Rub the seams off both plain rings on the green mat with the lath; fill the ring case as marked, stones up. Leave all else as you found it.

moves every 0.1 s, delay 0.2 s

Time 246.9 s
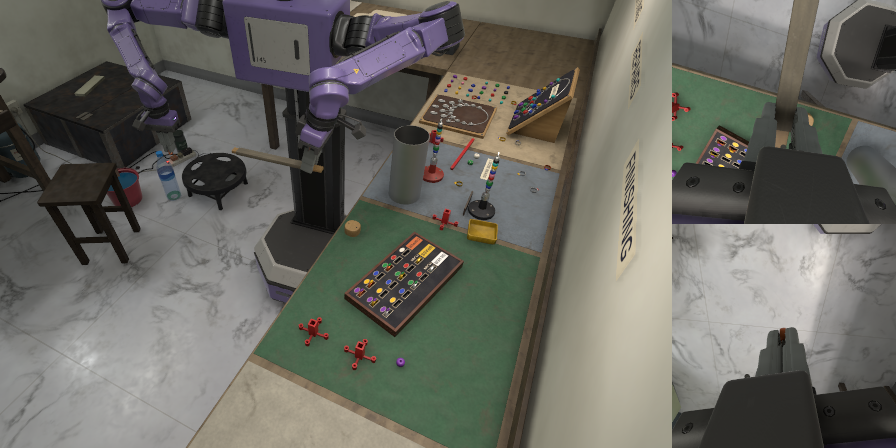C545 R368704548500600500599500484006e332619615 L485660468476597509534500594018e561596512

B427500498
B428500500
B430500499
B432500499
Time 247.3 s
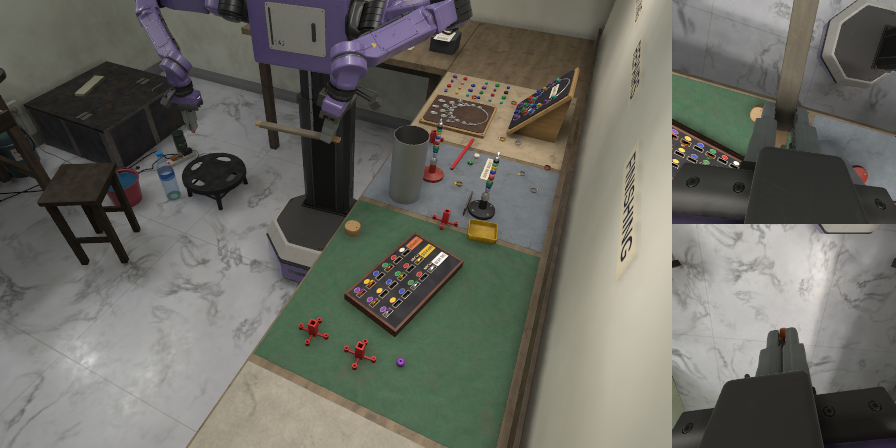C545 R379704579500600500599500483006e343619646 L495660499476597509535500594018e572596542

B434500499
B436500499
B440500500
B443500500
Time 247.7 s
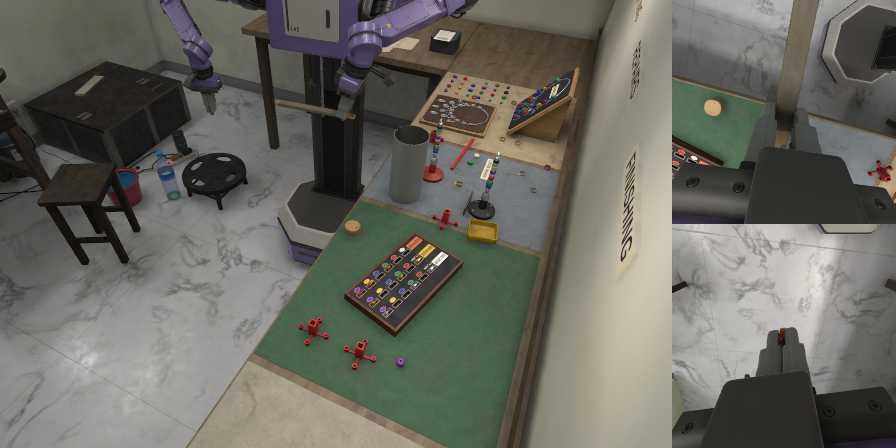C545 R389704607500600500599500483006e354619674 L505660526476597509535500594018e582596570

B447500500
B451500499
B455500499
B459500499
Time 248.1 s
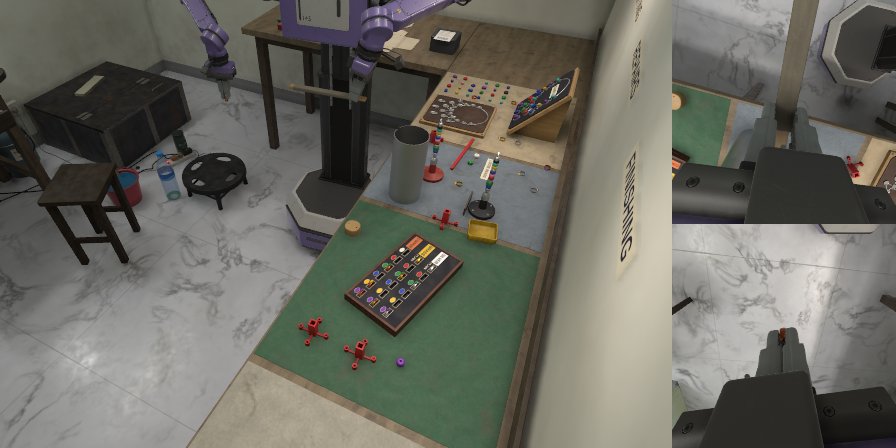C545 R398704630500600500599500483006e363619698 L514660549476597509535500594018e591596594

B464500500
B469500500
B474500500
B479500500
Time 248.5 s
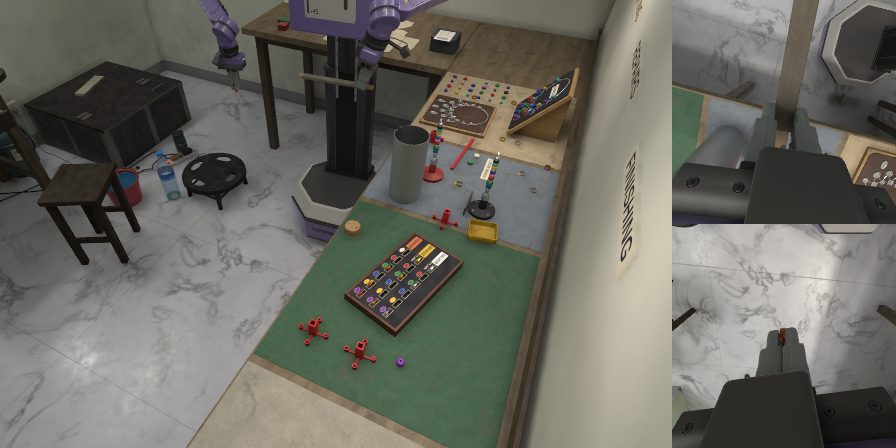C545 R404704646500600499598500483006e369619715 L519660565476597509535500594018e597596610

B484500500
B489500500
B494500500
B500500502
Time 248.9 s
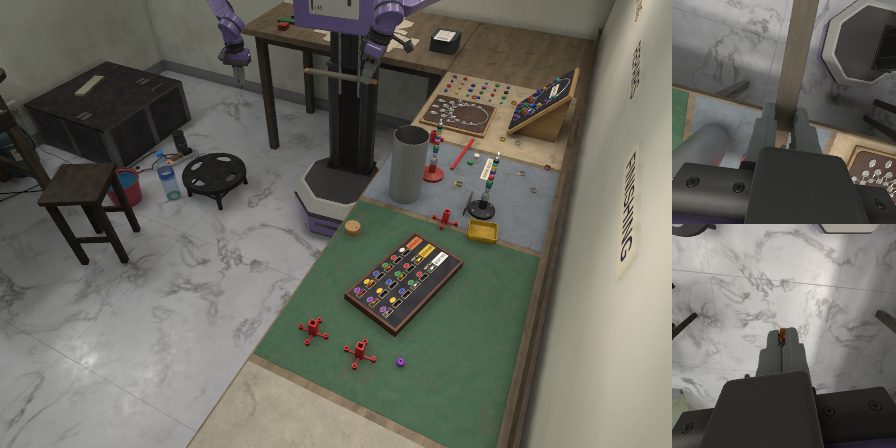C545 R407704654500600500598500483006e372619724 L523660573476597509535500594018e600596619

B508500509
B515500518
B522500528
R501500497 L501502498 B528501538
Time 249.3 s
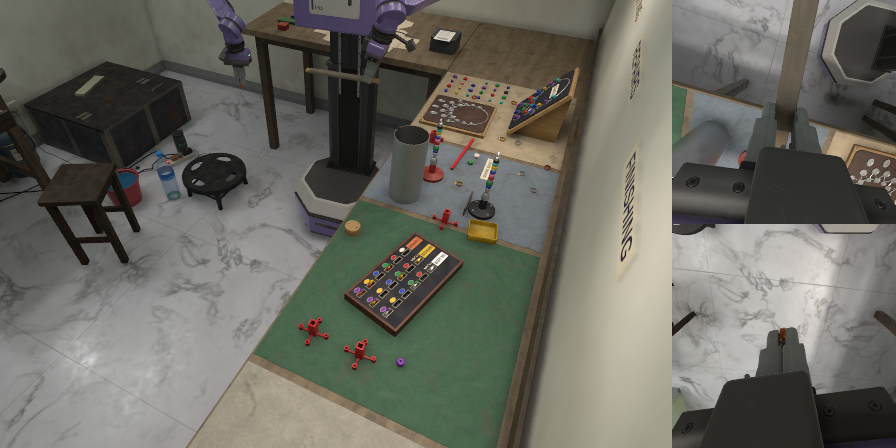C545 R407704651500600499599500484006e372619723 L524659572476597508533500594018e601596621

B535501547
L502501499 B541502553
R501501498500499500500 B546502560
B550503567
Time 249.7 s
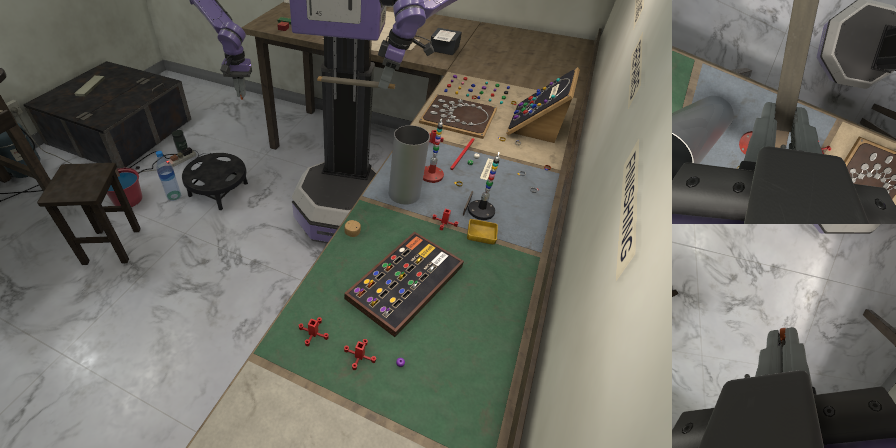C545 R412704627500600499600500496006e369618696 L537660563475597506522500598018e607596620

B554503571
L502500500 B558504575
B560504578
B561505581
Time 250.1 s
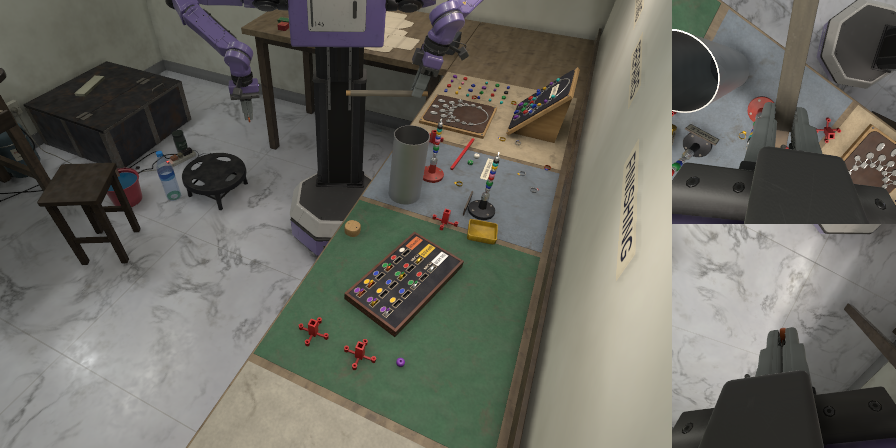C545 R425704587500600499598500518006e369618648 L561660550475597500501500600018e618596620

L502500500500499500500 B562505581
B562505580
R501499501 B560505577
B558504575
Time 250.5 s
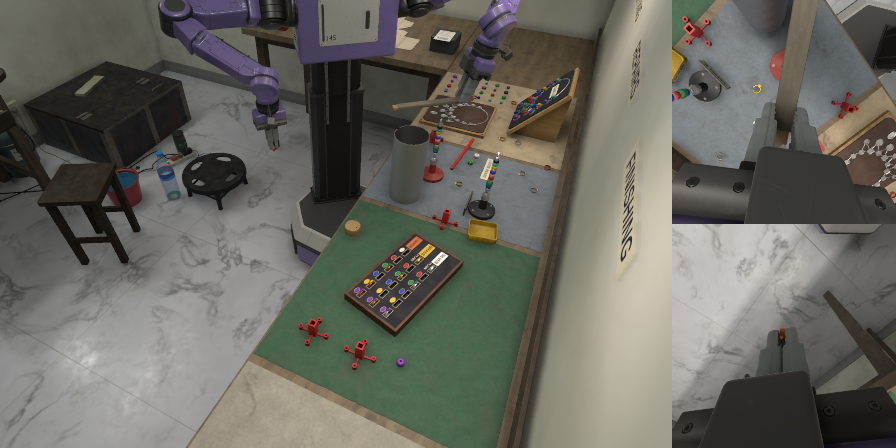C545 R452704544500600500591500541006e382618590 L594660542475597494476500597018e631597624

L500500501 B556504571
B552504567
B548503563
B543503554
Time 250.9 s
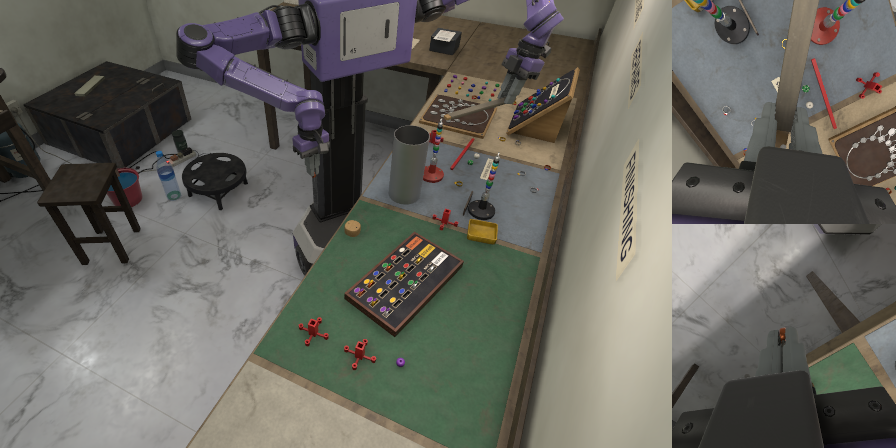C545 R486704511500600500579500561006e408618540 L624660541477597489454500589018e641596630

B537502547
B530502540
L498498501 B524502531
R498499502 B517501522
